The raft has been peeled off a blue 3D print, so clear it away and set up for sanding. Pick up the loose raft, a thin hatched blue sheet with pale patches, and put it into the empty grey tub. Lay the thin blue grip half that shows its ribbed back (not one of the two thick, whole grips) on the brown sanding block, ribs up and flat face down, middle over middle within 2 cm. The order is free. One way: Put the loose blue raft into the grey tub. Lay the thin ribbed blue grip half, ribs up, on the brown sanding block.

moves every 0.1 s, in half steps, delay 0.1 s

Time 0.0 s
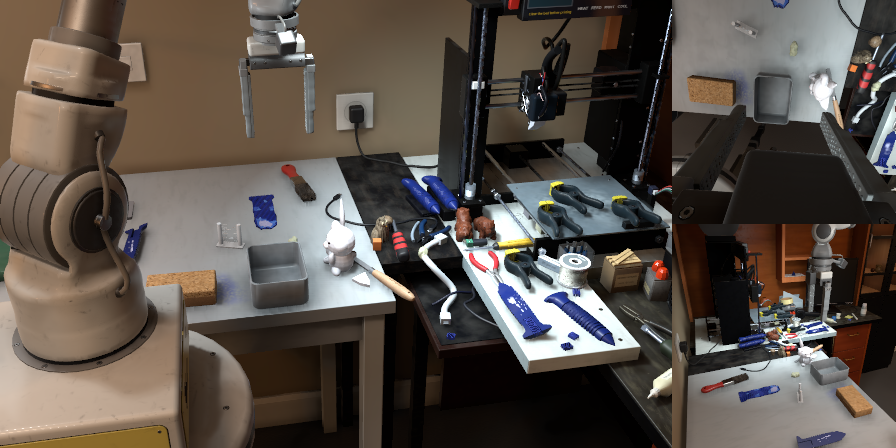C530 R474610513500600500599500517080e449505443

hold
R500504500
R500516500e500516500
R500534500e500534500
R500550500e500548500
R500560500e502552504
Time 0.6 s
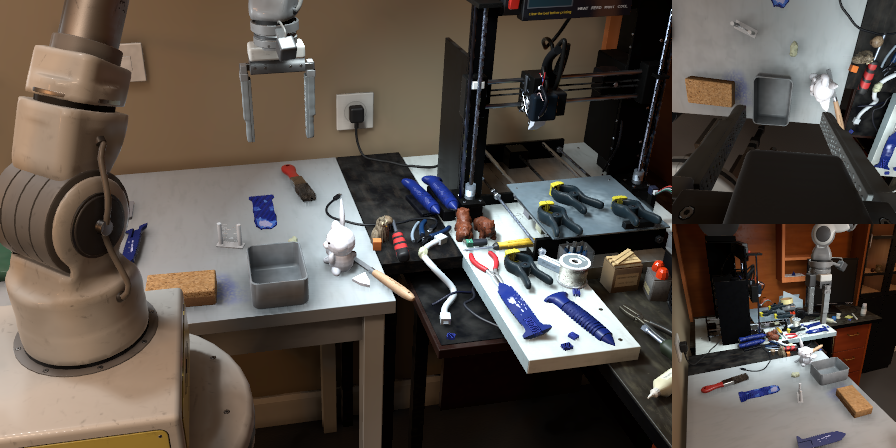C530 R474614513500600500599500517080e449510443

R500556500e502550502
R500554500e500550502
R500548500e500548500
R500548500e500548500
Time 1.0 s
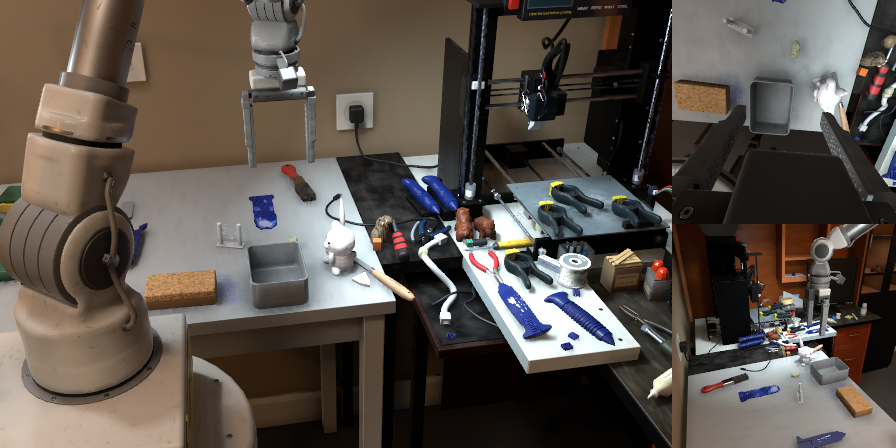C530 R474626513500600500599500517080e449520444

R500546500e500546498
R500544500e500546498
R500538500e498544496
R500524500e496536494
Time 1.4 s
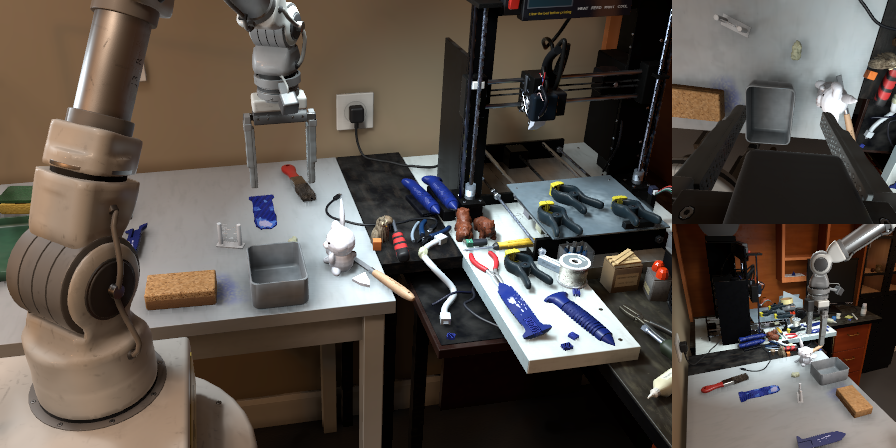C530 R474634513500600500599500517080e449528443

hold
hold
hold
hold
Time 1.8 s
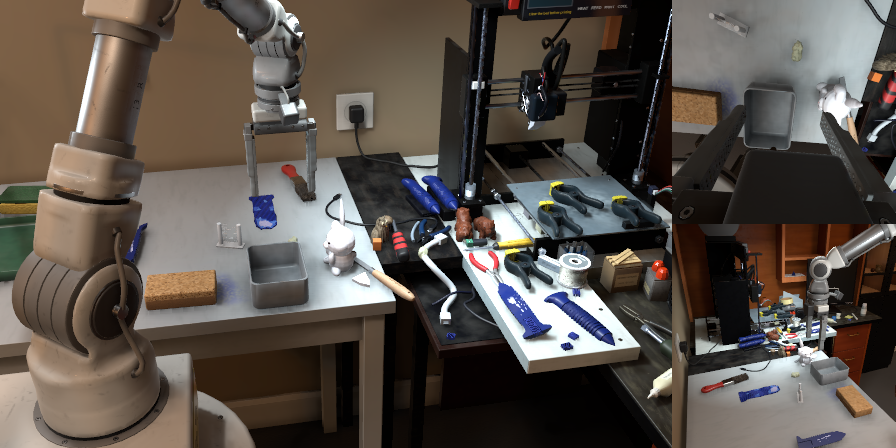C530 R474635513500600500599500517080e448531443

hold
R493506528500500500473
R484512558
R472518591
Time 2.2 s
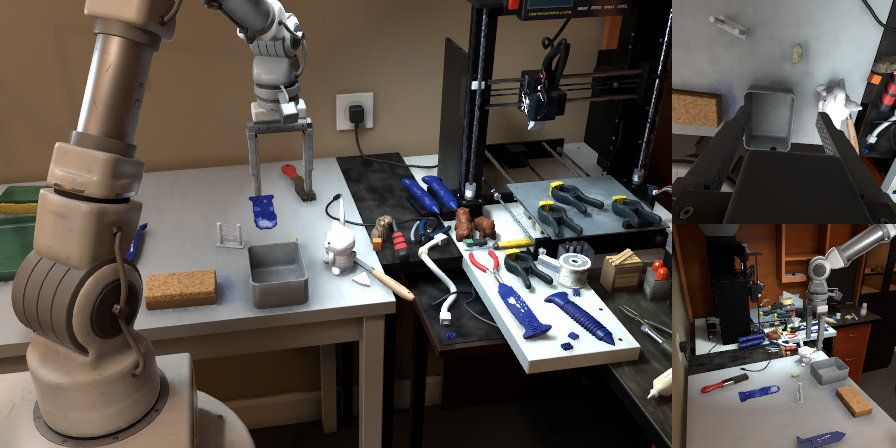C530 R473636518500600500599500517056e449533446

R469520605
R467524611
R467532613
R469542609
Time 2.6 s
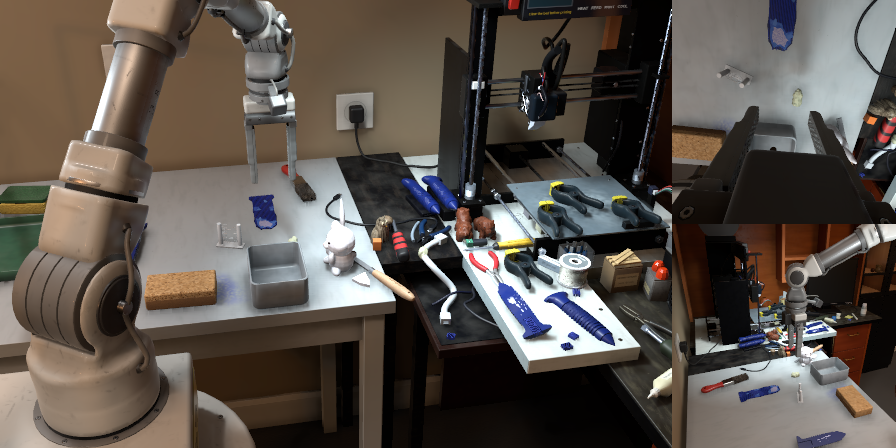C530 R467641538500600500599500517053e450543461

R471554603
R473564597
R474570587
R478568571
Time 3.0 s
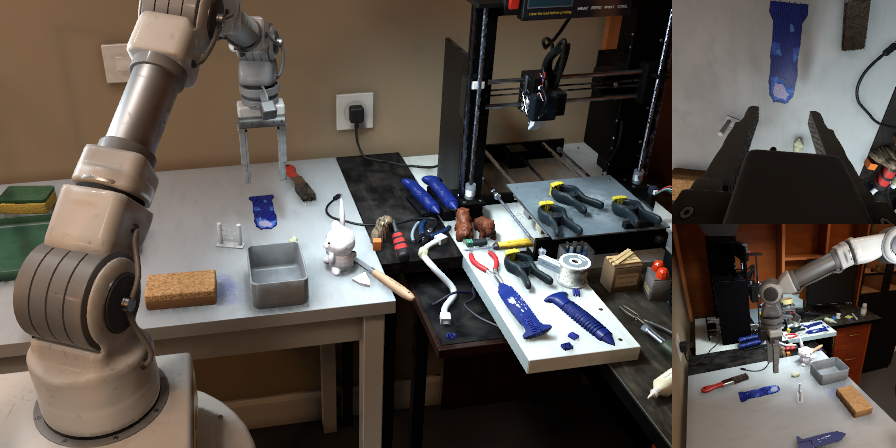C530 R462652556500600500599500517053e449558477

R485560550
R493536528
R498516512
hold
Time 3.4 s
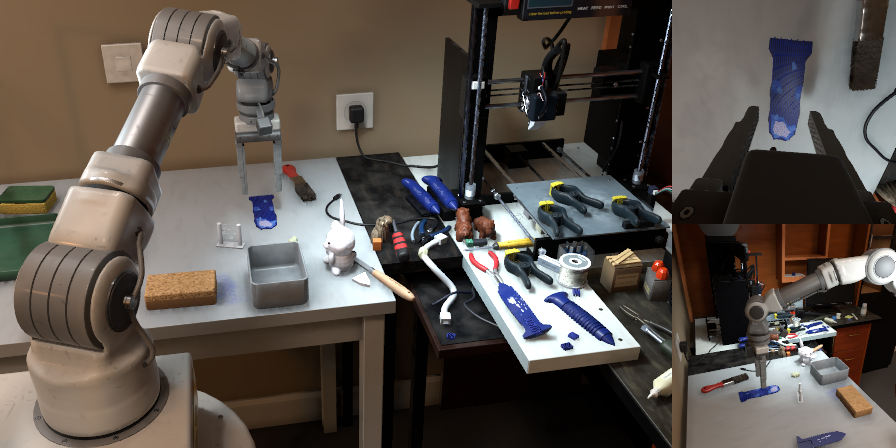C530 R460660563500600500599500517053e448567483

hold
R500522500
R500544502
R498558502
R498554502
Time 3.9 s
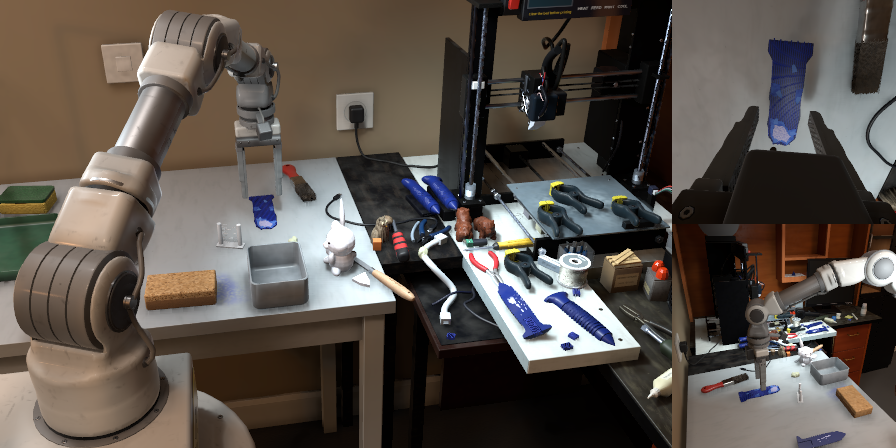C530 R460665563500600500599500517053e449570485

R500540500
R502532500
R500516500
R500510500
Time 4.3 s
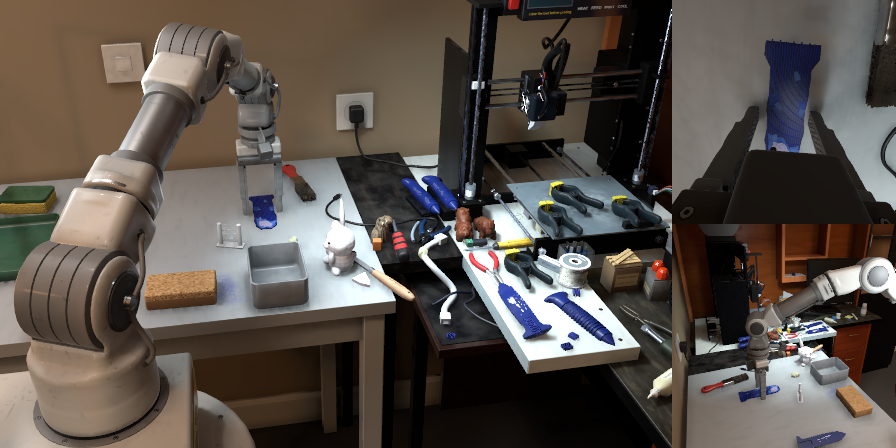C530 R459671563500600500599500517053e449573486

hold
hold
R500508500500500500497
R500504500
R500504500500500500497
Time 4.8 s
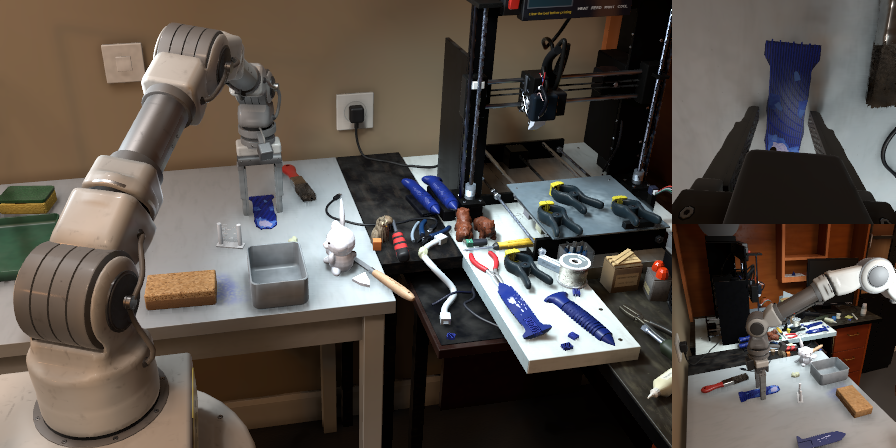C530 R459671563500600500599500517050e449573486

hold
R500504500500500500497
hold
R500504500500500500497
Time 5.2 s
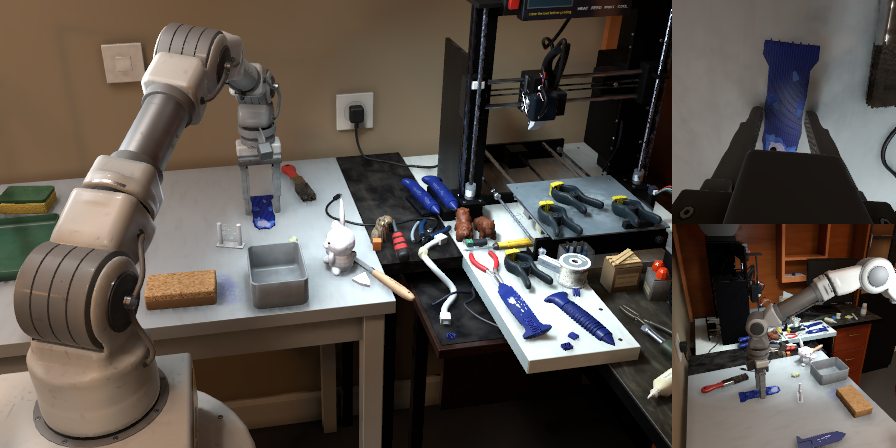C530 R459671563500600500599500517044e449573486

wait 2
R500472498
R502438494498500500500
R504400482494500498500
R507392462488500498500
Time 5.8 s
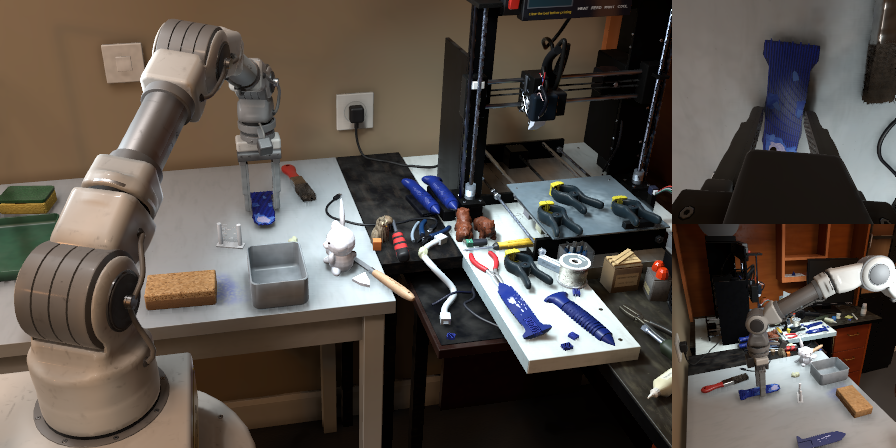C530 R460664562500600500599500517043e448568483

R512400434484500498500
R518416409482500498500
R519442387480500497500
R521462377478500497500
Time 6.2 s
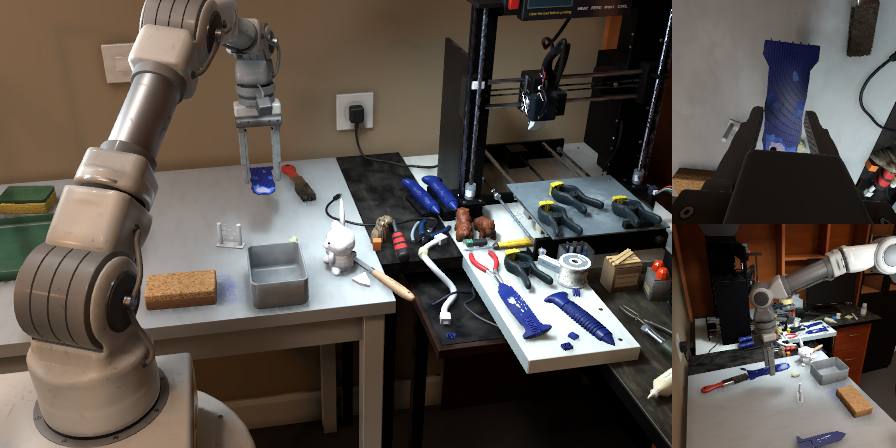C530 R462647550501599490599500517043e448555475

R523482369476500497500
R525492369476500497500
R522500367476500497500e505454450
R523502369478500497500
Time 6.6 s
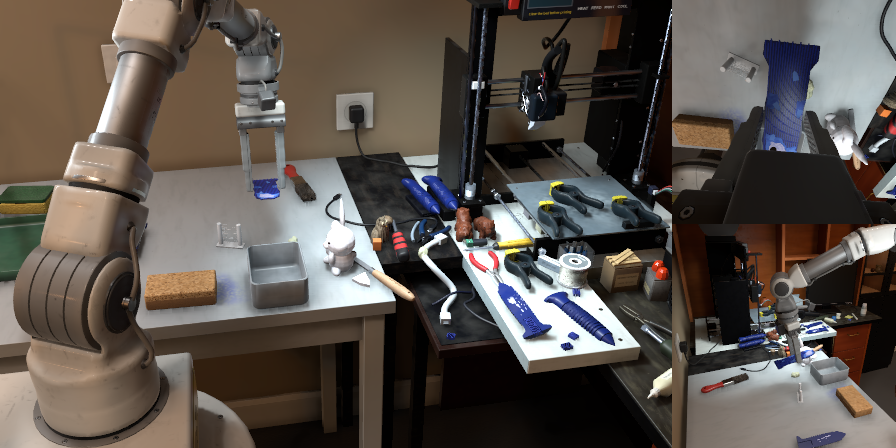C530 R466643526504597476599500517043e447544464

R523506371480500497500
R521510375482500496500
R517518396486500496500
R514524420490500498500
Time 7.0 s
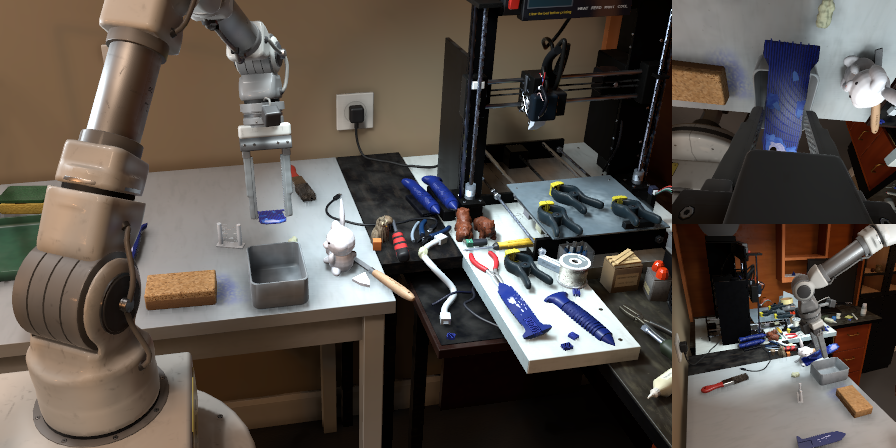C530 R470644502506593465599500517043e447537455

R509518454
R503510480496500500500
hold
hold
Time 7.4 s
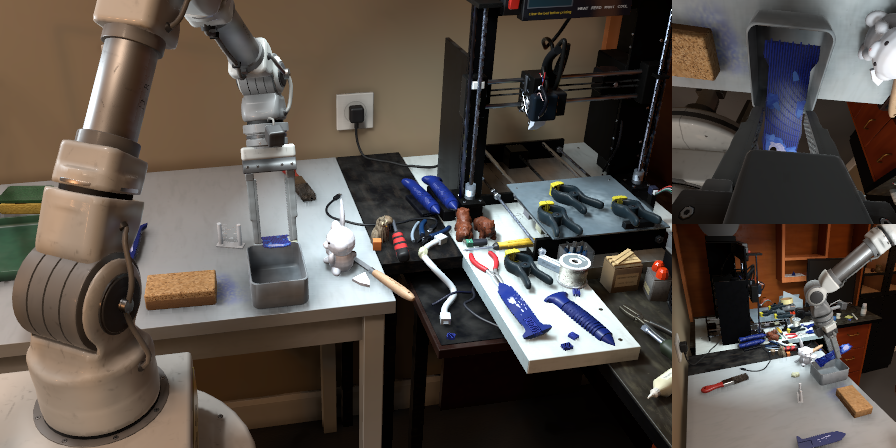C530 R472647494507592461599500517043e447536454

hold
R500520500
R500540498500498500500
R500556500
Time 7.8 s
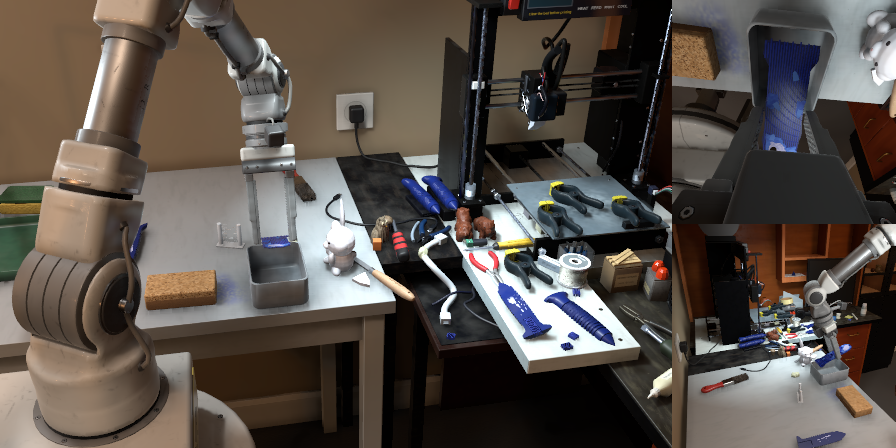C530 R471649494507592461599500517043e448538456

R500556502500498500500
R500552504
R500544504
R498532502
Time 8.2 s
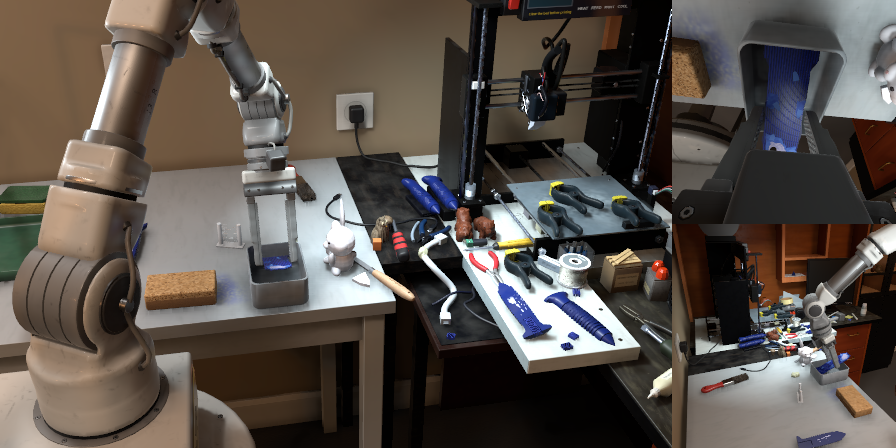C530 R471659494507592461598500518043e449542461

R500524502
hold
R500506502
hold
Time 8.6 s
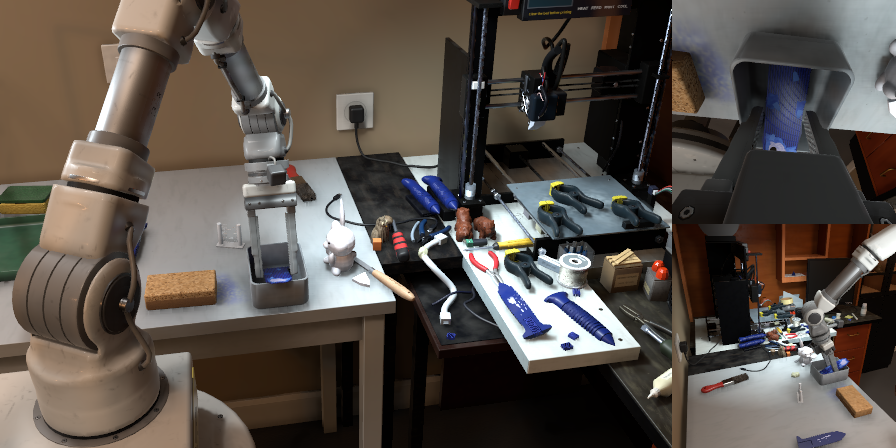C530 R471663494507592461598500518043e450543463

hold
hold
R500500500500498500506
hold
hold
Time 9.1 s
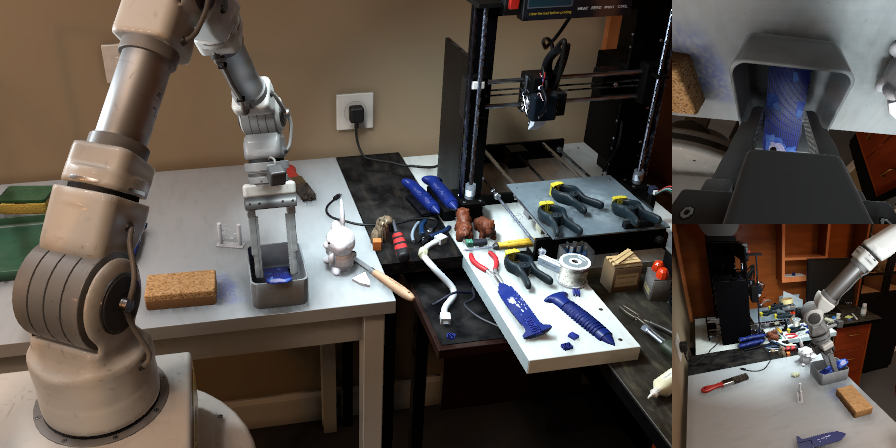C530 R471663494507592461598500519049e450543463

hold
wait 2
R502468500
R508438498502500500497
R536418493
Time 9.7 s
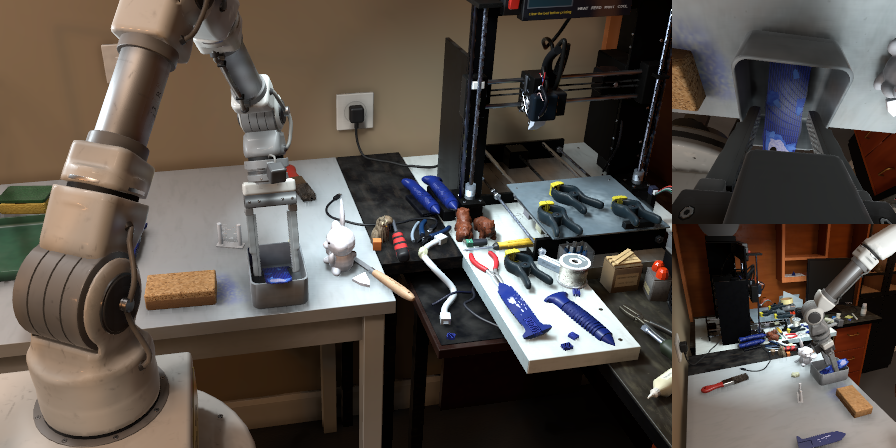C530 R472658494508592461598500519049e449541460

R570428486504498502500
R602448481506496502497
R615470477508496502500
R621488477510494502497
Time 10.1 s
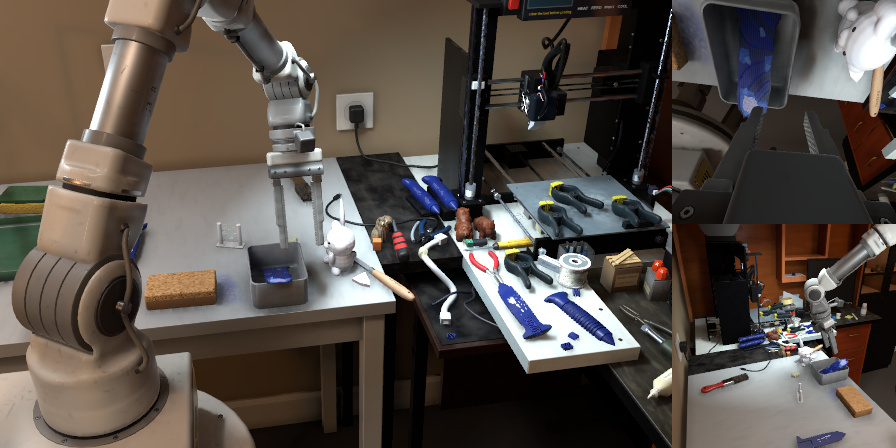C530 R488648491507593465598500521043e453537452

R625496477512494502500
R625500477512492502500
R625500477512492502500
R623502479514492504500
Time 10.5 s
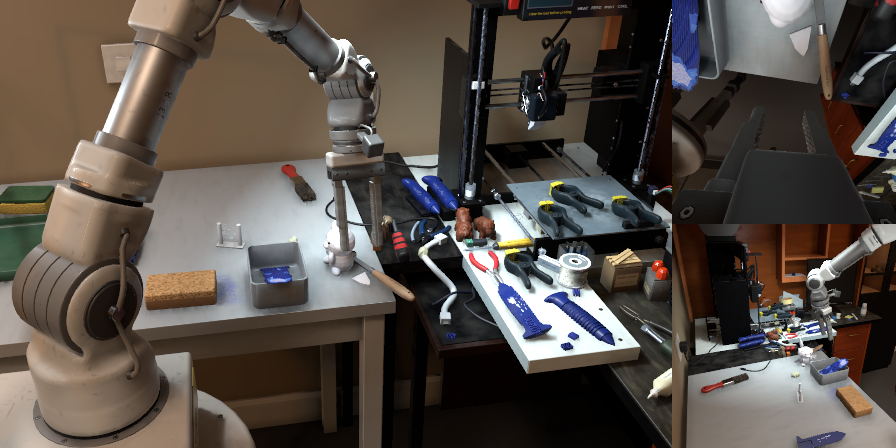C530 R511647487507596472597500525040e462539449

R623502479514492504500e567522476
R623502479514492504500
R623500479514492504500
R623500477514492504500
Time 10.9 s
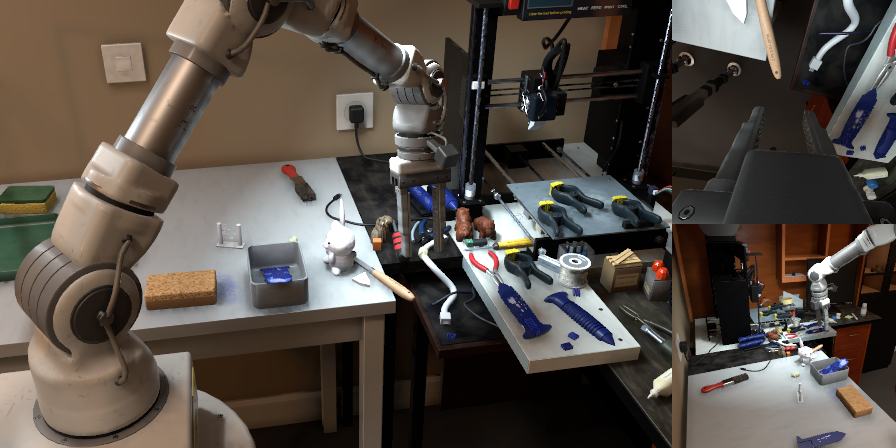C530 R534647483505598481595501530040e475544445

R623500477514492504500
R623502477514494504500
R621504479514494504500
R621510479514494504500
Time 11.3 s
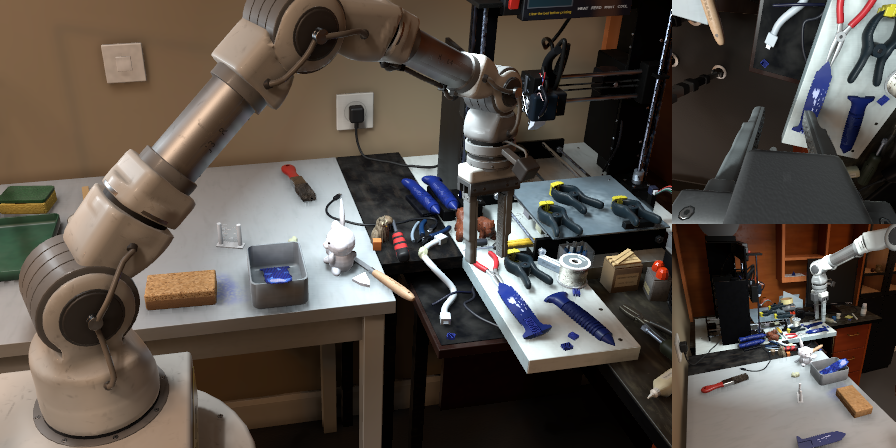C530 R560648478502600491594501535040e489553441

R621518479512492504500
R617532479510494504500
R610542481510494502500
R590548484508496500500
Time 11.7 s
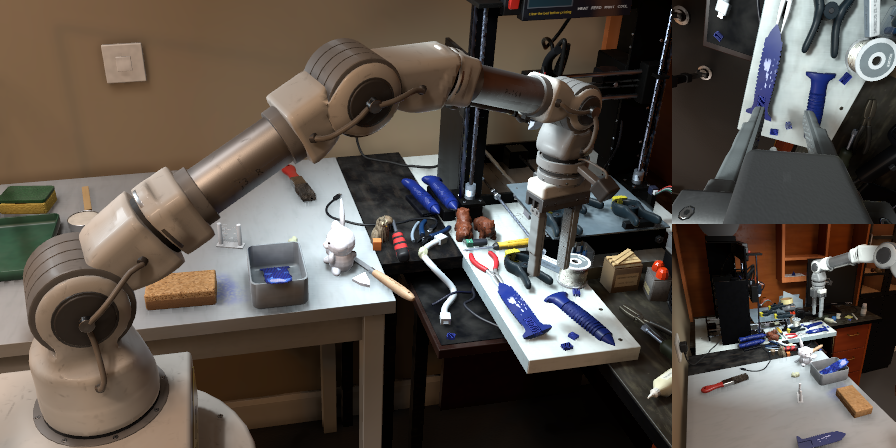C530 R578653475500600497592501538040e504573439

R568546486506498500500
R536530495
R516514498
hold
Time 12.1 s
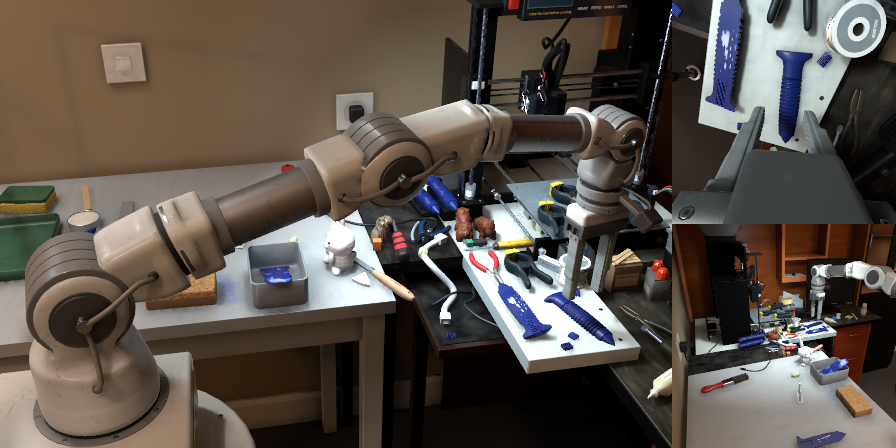C530 R587659473499600500592501539040e510589439

hold
R502500500
hold
hold
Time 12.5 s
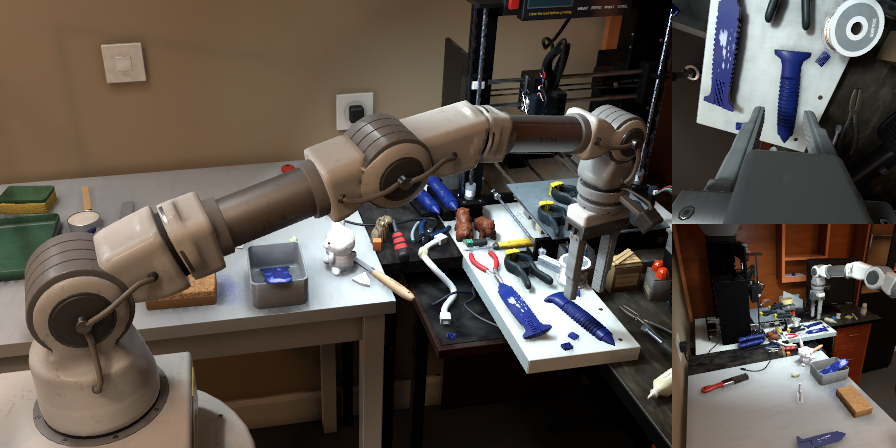C530 R587659473500600500592500539040e510589439

hold
R504522498500498500500
R508544496
R508560494500498500500
R504554496
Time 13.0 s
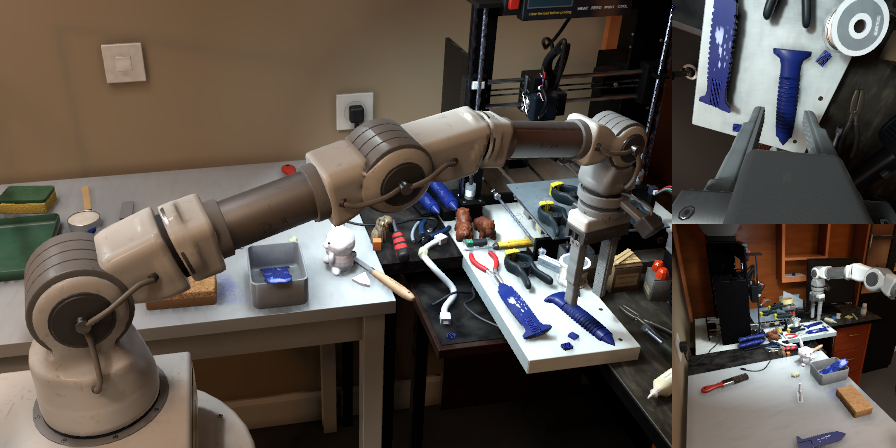C530 R588664473500600500592500540040e511593439

R502542498
R500532500
hold
R500508500
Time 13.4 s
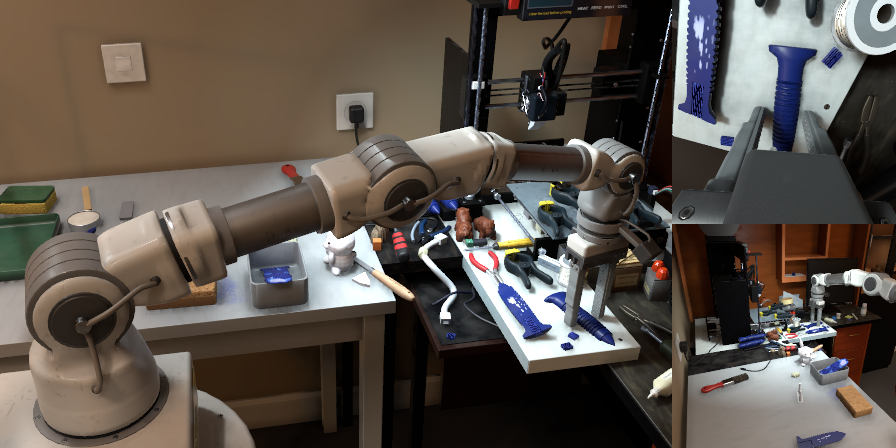C530 R589671472500600500592500540040e511595439

R500506500
hold
hold
R500504500500500500497
